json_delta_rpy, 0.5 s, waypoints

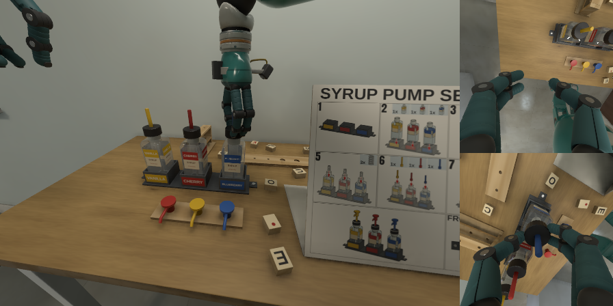R 542 43 170, -3 0 -100, -89 -46 2, 33, tips 0 -26 145, 12 25 147, -12 25 146. L 441 368 308, 0 0 -100, 8 -100 0, 40, tips 0 29 145, 12 -28 147, -12 -28 146. Base. Head 7 29. Camera 198 11 288, 87 11 -48, 12 -99 0

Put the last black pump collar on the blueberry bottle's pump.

{"right": {"position": {"x": -0.4, "y": -1.2, "z": -1.3}, "rotation": {"roll": -0.1, "pitch": 0.2, "yaw": -50.6}, "grip": 0.15, "thumb": {"thumb_x": 0.0, "thumb_y": 20.1, "thumb_z": -7.9}, "index": {"index_x": 0.0, "index_y": -15.9, "index_z": -4.4}, "middle": {"middle_x": 0.0, "middle_y": -17.9, "middle_z": -5.9}}, "left": {"position": {"x": 0.1, "y": -0.1, "z": 0.0}, "thumb": {"thumb_x": 0.0, "thumb_y": 0.1, "thumb_z": -0.1}, "index": {"index_x": 0.0, "index_y": -0.3, "index_z": 0.1}, "middle": {"middle_x": 0.0, "middle_y": -0.6, "middle_z": -0.1}}, "base": {"forward": 0.1, "left": 0.0, "turn_left": 0.0}}
